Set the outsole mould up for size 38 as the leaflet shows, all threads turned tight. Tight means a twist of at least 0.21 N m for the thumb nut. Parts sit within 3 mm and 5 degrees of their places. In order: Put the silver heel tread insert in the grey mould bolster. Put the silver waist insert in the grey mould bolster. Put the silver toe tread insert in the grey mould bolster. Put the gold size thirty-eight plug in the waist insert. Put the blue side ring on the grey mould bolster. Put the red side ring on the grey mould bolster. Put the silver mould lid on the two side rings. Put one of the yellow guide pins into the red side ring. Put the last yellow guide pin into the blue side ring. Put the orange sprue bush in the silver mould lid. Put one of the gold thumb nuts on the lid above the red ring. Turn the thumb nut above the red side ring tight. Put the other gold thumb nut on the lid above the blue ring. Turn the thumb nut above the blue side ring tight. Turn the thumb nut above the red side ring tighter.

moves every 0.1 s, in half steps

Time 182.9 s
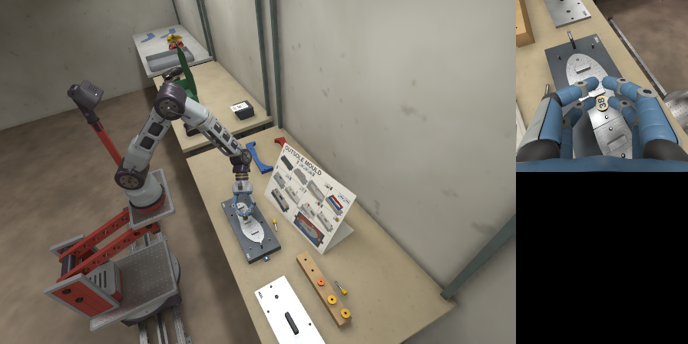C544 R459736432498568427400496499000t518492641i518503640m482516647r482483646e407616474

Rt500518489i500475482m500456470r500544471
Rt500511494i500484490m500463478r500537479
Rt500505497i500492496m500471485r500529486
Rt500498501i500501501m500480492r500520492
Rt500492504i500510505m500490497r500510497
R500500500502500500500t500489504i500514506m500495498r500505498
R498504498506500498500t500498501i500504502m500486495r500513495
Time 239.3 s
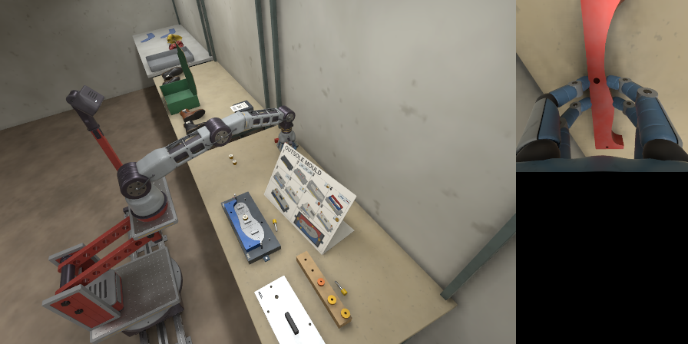C544 R516752551500600501402500480019t518478646i518513646m482522646r482478646e434676505

Rt500532484i500458470m500457475r500544474
Ri500457469m500456474
hold
R500496500
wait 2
R500484498500502500500
R498468496500506500500
R495438488500518500500
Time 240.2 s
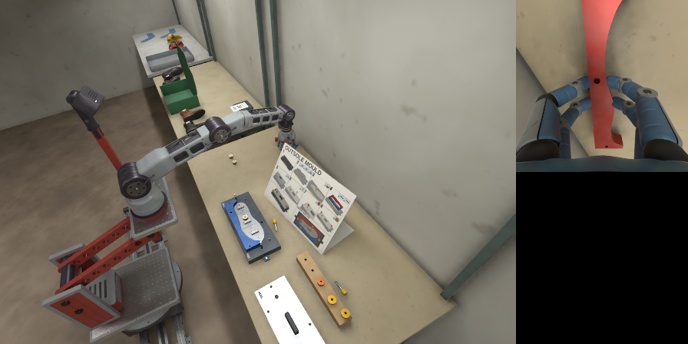C544 R516749550500600500401500483019t518478645i518513646m482522646r482478646e434674505

R491412479500532500500
R490396469502546500500
R488398465502554500500
R486400461500558500500
R485398461500558500500
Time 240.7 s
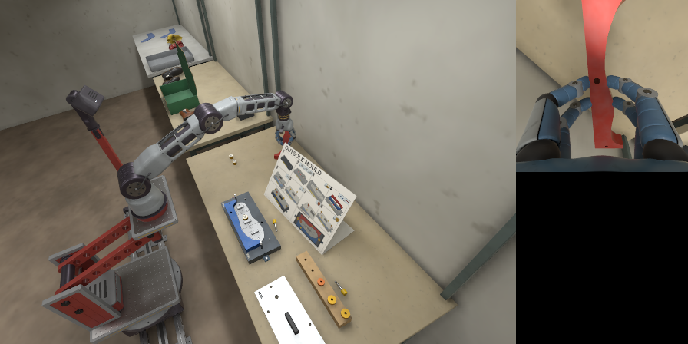C544 R513724542500600500404500527019t518478645i518513646m482522646r482478646e430653500

R486398461500558500500
R486398461500558500500
R486402463500558500500
R486400461502558500500
R486400461502558500500i500458470r500545473
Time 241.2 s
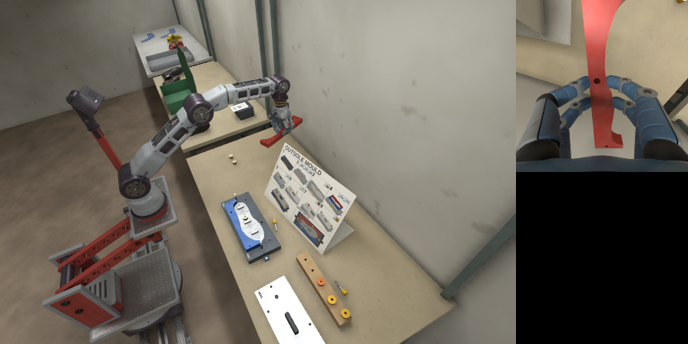C544 R509699532500600501431500572019t518478645i518513646m482522646r482478646e424637493

R486402461500558500500
R486414463500558500500
R486434461500558500500
R487460459500558500500
R486482461500558500500
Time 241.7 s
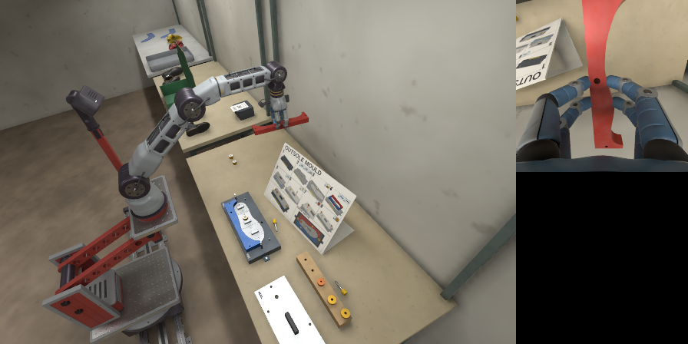C544 R506682521500600500476500597019t518478645i518513646m482522646r482478646e419628486

R486496463500558500500
R486496461500558500500
R485496461500558500500
R485496461500558498500
R486496463500558498500
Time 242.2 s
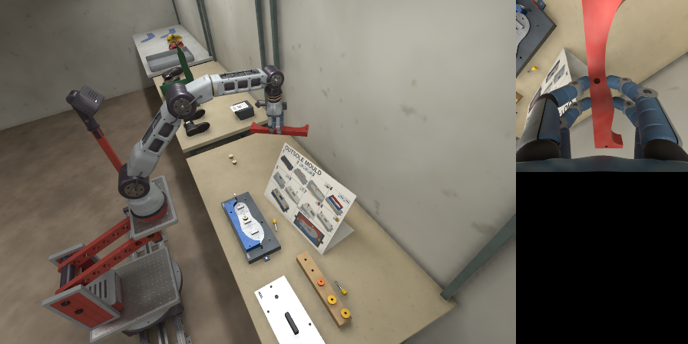C544 R502683512500600500529500596019t518478645i518513646m482522646r482478646e414620481

R486496461500558500500
R486496461500558500500
R485496461500558498500
R486494461500558498500
R486494461500558500500
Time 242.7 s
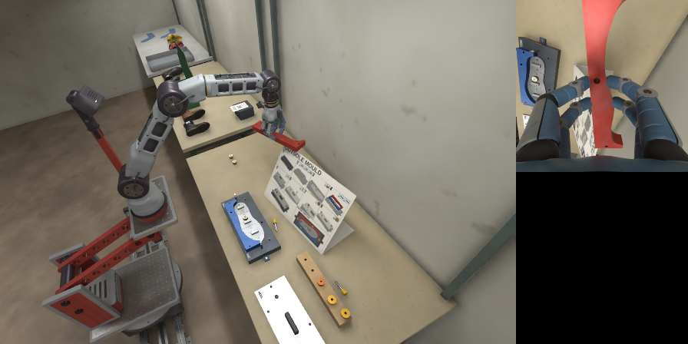C544 R499682501500600500573500568019t518478645i518513646m482522646r482478646e409614475

R486496461500558500500
R485496461498558498500
R485494461498556498500
R486496463500556500500
R486496461500558500500
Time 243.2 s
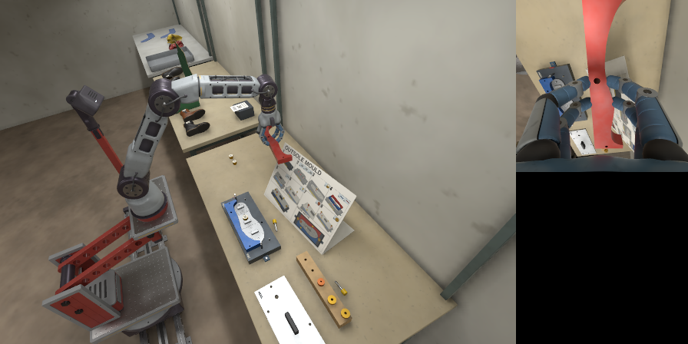C544 R495682491500600500597500523019t518478645i518513646m482522646r482478646e404609470

R486496461498558500500
R485496461498558498500
R486496461500558498500
R485496461500558500500
R486496461498558500500
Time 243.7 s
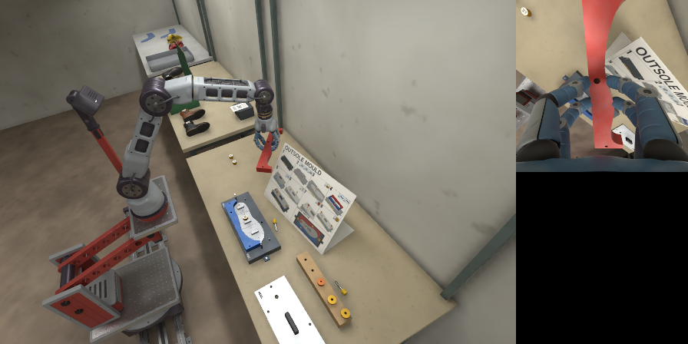C544 R492683481500600500596500471019t518478645i518513646m482522646r482478646e400606465

R486494461498558500500
R486496463500558500500
R486496461500558498500
R485496461498558500500
R485496461498558500500
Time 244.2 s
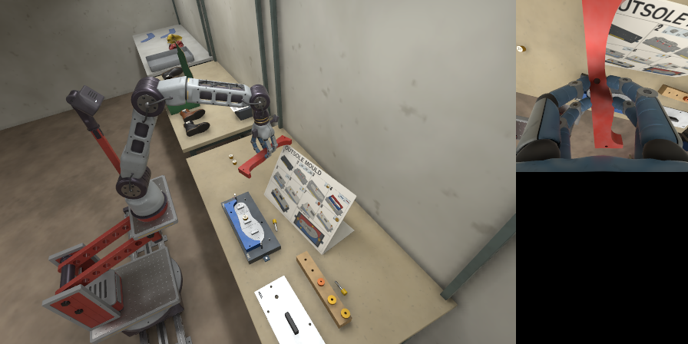C544 R488683471500600499568499426019t518478645i518513646m482522646r482478646e396603461

R486496461498558500500
R486496463500556500500
R486498463500556500500
R485496461498558500500
R486494463498554500500
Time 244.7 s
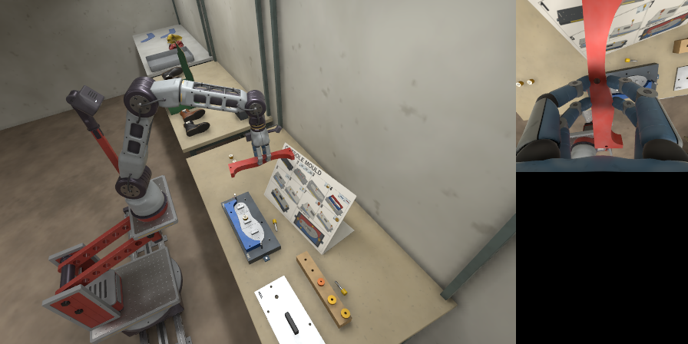C544 R484683461500600498522499402019t518478645i518513646m482522646r482478646e393601458

R491496477500534500500
R497496492500514500500
hold
R500496500
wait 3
R500498500
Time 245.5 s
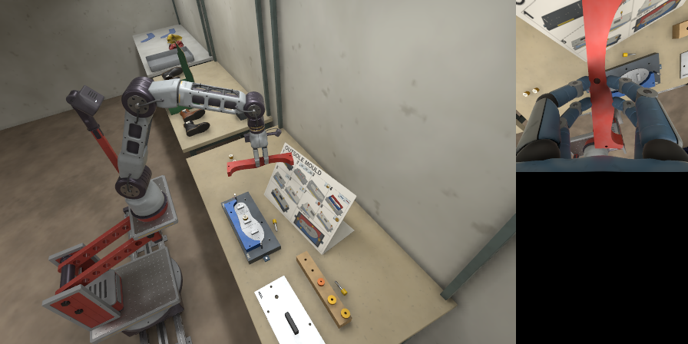C544 R484683459500600498512498401019t518478645i518513646m482522646r482478646e392600457

hold
hold
hold
R493496486500524500500
R488496469500546500500
R485496459500558500500
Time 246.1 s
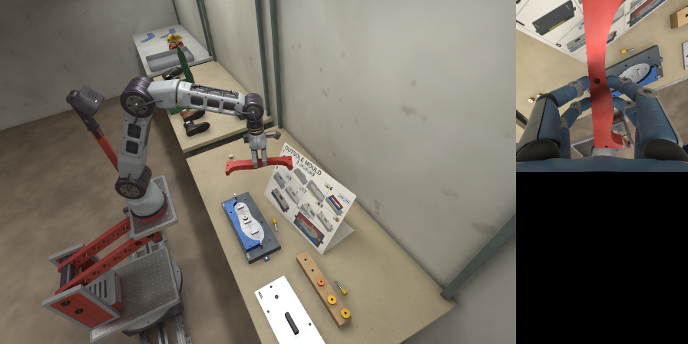C544 R483683456500600499496499400019t518478645i518513646m482522646r482478646e391600456

R486496461500558500500
R486494461500558498500
R486496463500558500500
R485502461498558500500
R486510461498558500500t500531485i500458471m500456473r500545472
